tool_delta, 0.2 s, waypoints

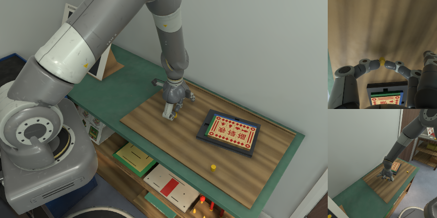R 45 759 783, 3 100 5, 51 -5 86, 10, tips 0 -18 158, 30 112 167, 0 15 160, -30 111 167. Camera 805, 0 68 73, 100 0 0

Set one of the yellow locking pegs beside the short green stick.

R493502480500500500490t500502499i500495503m500496498r500494504
